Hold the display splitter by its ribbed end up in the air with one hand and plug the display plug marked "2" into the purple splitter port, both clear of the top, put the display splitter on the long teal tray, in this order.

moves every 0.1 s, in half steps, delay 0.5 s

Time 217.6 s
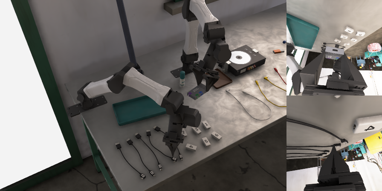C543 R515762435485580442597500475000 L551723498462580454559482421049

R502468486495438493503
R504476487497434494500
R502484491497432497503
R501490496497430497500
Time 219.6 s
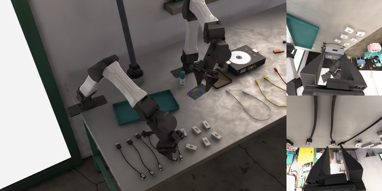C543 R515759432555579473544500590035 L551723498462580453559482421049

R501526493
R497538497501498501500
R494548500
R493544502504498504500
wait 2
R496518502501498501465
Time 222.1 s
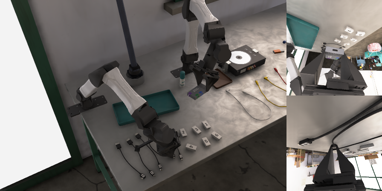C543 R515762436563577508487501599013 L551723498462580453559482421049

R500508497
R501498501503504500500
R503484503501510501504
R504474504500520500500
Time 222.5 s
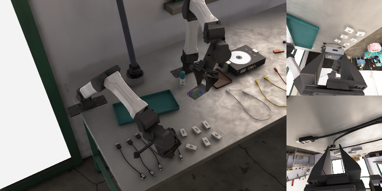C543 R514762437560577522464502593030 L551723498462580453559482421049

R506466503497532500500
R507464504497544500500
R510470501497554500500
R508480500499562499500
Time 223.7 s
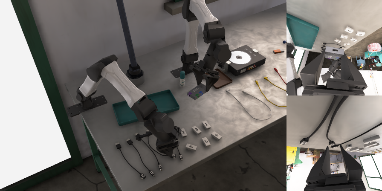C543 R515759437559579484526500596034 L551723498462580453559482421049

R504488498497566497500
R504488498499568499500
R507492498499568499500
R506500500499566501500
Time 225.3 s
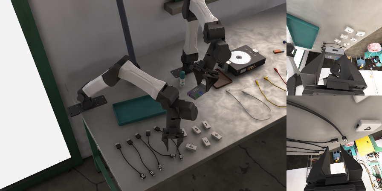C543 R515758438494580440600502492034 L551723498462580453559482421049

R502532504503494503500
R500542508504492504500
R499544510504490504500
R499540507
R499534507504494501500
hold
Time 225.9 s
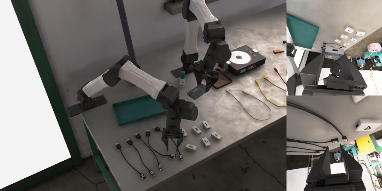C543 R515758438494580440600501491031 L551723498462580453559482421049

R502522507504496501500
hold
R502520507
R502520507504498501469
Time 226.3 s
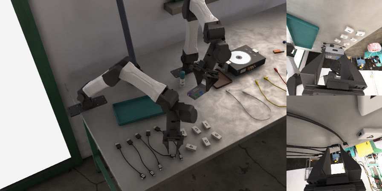C543 R515763438495581441600502495031 L551723498462580453559482421049

hold
hold
hold
hold
hold
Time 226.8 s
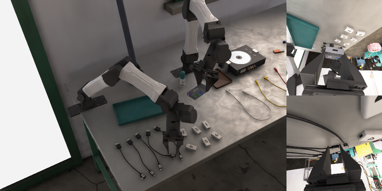C543 R515763438496580441600502496031 L551723498462580453559482421049

R499520507504498501510
hold
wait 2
R499520504503498503500
R500516497499500501500
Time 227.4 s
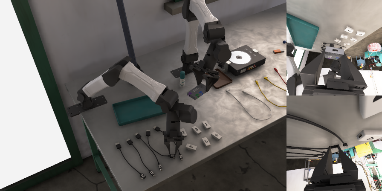C543 R515763438496580441600502496021 L551723498462580453559482421049

R498516496497500503500
R497520497
R493522499499500504500
hold
hold
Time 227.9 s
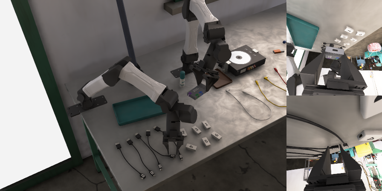C543 R515763438496580441600502496031 L551723498462580453559482421049

R491520498
R493520496499500504500
R494520497
hold
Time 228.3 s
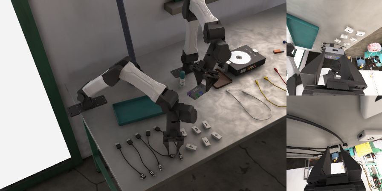C543 R515763438496579439600502496031 L551723498462580453559482421049

hold
R494520495497502503500
R493518493497502503469
hold
R491518495
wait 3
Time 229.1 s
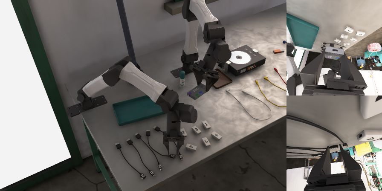C543 R515763437496579438600502496031 L551723498462580453559482421049

R494492503497494503500
R501466511497488503500
R504434522497480503500
R511406535494472500500
R512386552493462499500
R506380565493456499500
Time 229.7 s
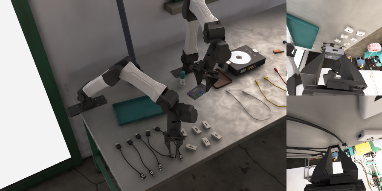C543 R516763437496578438600502496021 L551723498462580453559482421049

R492388577492450500500
R480398582490446502500
R468408582490442505500 L498496496
R462414577490438505500 L496494496
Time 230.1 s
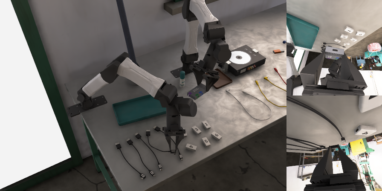C543 R516754440502577436600504508021 L551723498462580453559482421049

R461420570489436503500 L491490495497502500500
R458424564487432502500 L486486495496502499500
R457432559487430502500 L477480493493502499500
R456438552487430502500 L470472491489502498500
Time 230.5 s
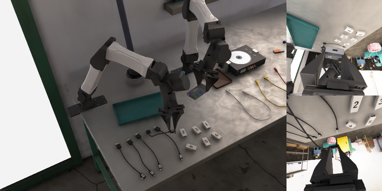C543 R515736453520574436593506536021 L551723498462580453559482421049

R460450544487430502500 L463464490484504496500
R462462536487430502500 L457458491483504495500
R464472521487430502500 L449458491483506495500
R464480510487430502500 L439454490480506495500
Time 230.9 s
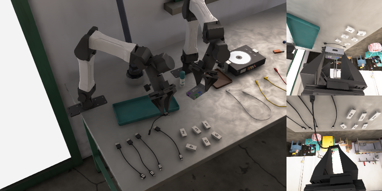C543 R508723464541571443573512567021 L550723498462580454558482421049

R466482507487432502500 L433448490480506495500
R466486507487430502500 L429444492477506495500
R465488509489432503500 L432444492477506495500
R464490507489432503500 L433442487476506497500
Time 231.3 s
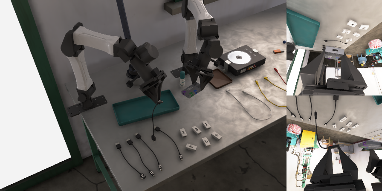C543 R501715471559569460539519590021 L543718496462578450556476421049

R469490510490434505500 L440448483480506498500
R479482511489438503500 L445454480482504499500
R503478514490446499500 L451464477
R522486517492452500500 L456478474490502502500
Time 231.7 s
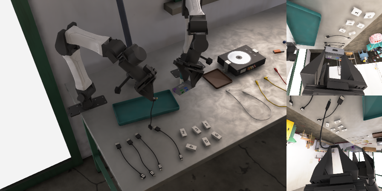C543 R496713472571568482500526597021 L532713496463575446552468421049

R529494516494464500500 L465490473496500502500
R528496514497474500500 L471494476
R520496513
R513494509499490499500
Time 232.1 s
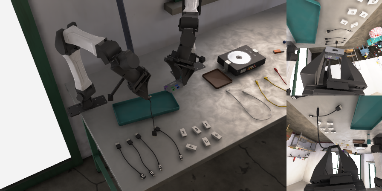C543 R491712474571571505463531588021 L522707494463572441549461422049

L492486488494500503500
hold
hold
hold
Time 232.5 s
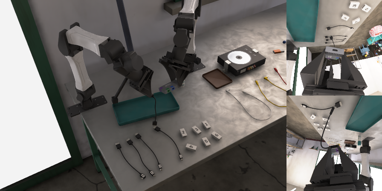C543 R495711477568571516447533578021 L517707491463572441549461422049

hold
hold
hold
hold
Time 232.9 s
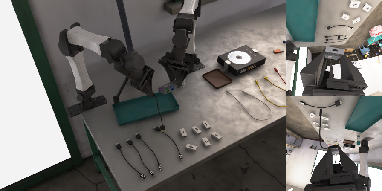C543 R495711477568571517445534577021 L517707491463572441549461422049

hold
hold
hold
hold
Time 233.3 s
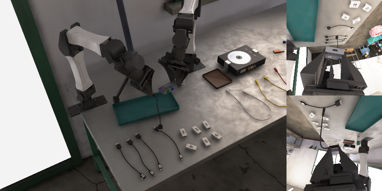C543 R495711477568571517445534577021 L517707491463572441549461422049

hold
hold
hold
hold
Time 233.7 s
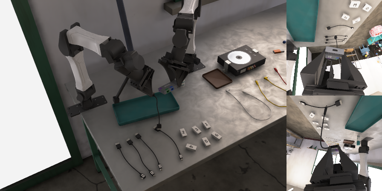C543 R495711477568571517445534577021 L517707491463572441549461422049

hold
hold
hold
hold
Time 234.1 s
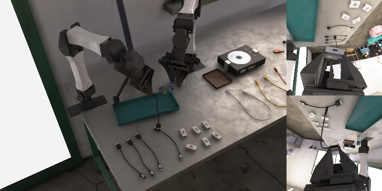C543 R495711477568571517445534577021 L517707491463572441549461422049

hold
hold
R507500507500500500500 L494490492496500502500
R512500511500502500500 L491490495496502502500
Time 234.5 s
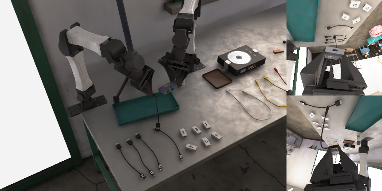C543 R495711477568571517445534577021 L517707491463572441549461422049

R513502512501506499500 L490492496
R512504511501506499500 L490494499499502501500
R508506510500506500500 L492494500499502501500
R505502510499506499500
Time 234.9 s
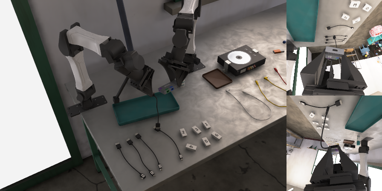C543 R495711477568571517445534577021 L517707491463572441549461422049

R503498506499504499500
hold
R501494501
hold
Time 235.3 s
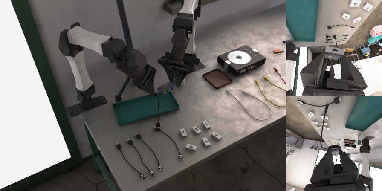C543 R497711479568571516447533578021 L516707492462572442548461421049

hold
hold
hold
hold
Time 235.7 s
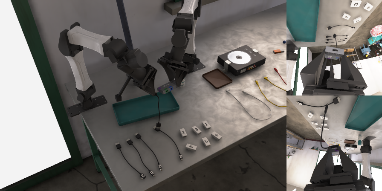C543 R498712480568572515448532579021 L516707492462572442548461421049

hold
hold
hold
hold
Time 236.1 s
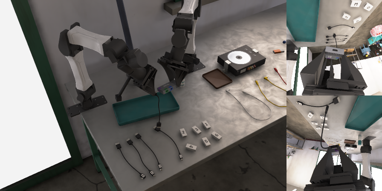C543 R498712480568571515448532579021 L516707492462572442548461421049

R503494503497498497500 L496494499497500500500
R506496505494494497500 L494494500497496497500
R509496508494492497500 L493494502
R509496508494492497500 L493494502497496497500
R509496505496494499500 L493494502
R507496504 L492494500
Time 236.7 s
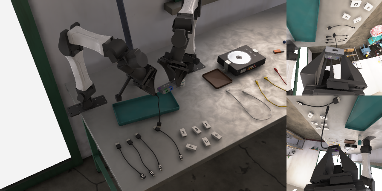C543 R498712480568571515448532579021 L516707492462572442548461421049

R507496504499496499500 L491492498497500503500
R510494504498494496500 L490490496496502504500
R516490509501492493500 L483486489492504506500
R522486515501490490500 L477480487490506508500
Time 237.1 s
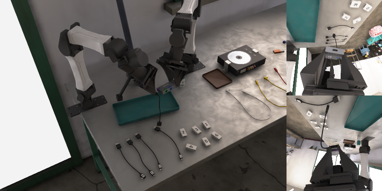C543 R498712481568572517446533577021 L515707492465573441548460422049

R522484515 L475480486
L475480486491506510500
hold
R522486515502492489500
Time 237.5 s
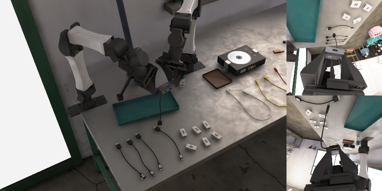C543 R499712482568572517445534576021 L514707492465573441548460422049

hold
hold
R527478509499492486500 L470486494495510509500
R533472503496492483500 L465492500499512510500
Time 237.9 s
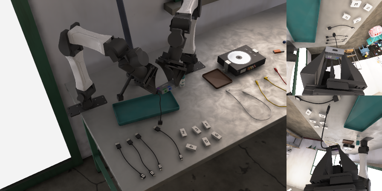C543 R499712482568571517445534576021 L514707492465572441548460422049

R538468500493494480500 L461496507501516511500
R542462498493492478500 L457498509502518513500
R547460508496488475500 L452488499498518514500
R552458517499484475500 L444478490491520519500
R553458519500484473500 L443476488
L441476487491520519500
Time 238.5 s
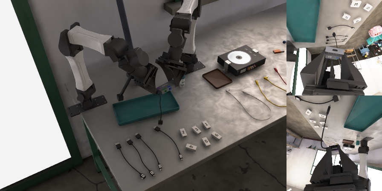C543 R499712482568571517445534576021 L514707492464572441548460422049

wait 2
R559452527501480469500 L431468483487522523500
R565446535504476466500 L420458475481524526500
R577436549508470459500 L404444466476530532500
R588426567511462453500 L388428457468534538500
R599412585513454444500 L367408449460540547500
R611398601517446437500 L347390442451546553500
R616390614521440433500 L333376440446550559500
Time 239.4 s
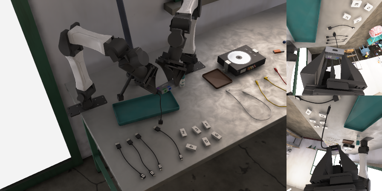C543 R499712482568571518445535576021 L513707492464572441548460422049

R616388622521438430500 L325366440443552562500
R615386624521436430500 L323364439442554561500
R613390619520438431500 L327368440443552559500
R599408596516448441500 L353390444453544552500
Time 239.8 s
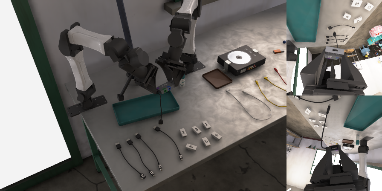C543 R500711483569570519444534576021 L513707492463572441547460422049

R581430571512460454500 L386416453462534541500
R556454543507476469500 L425444467474522528500
R531476517504490484500 L464472480487510515500
R511490499501498493500 L490488491495504506500
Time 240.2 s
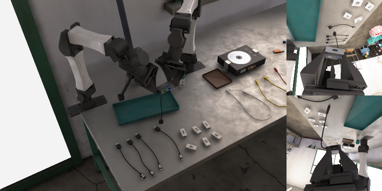C543 R501711484570569520444534576021 L512707491463571440548460422049

R494500489499506501500 L510500498501498499500
R486506482497508506500 L521506503503496494500
R481510480496510507500 L526508507505494491500
R481510482498510509500 L523510510
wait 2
R491504492499504504500 L510504504501498496500
R500500500500500500515 L500498500500500500500
R501500501 L499496499499502501500
hold
R500500497
R498498496
R490486496499500499500
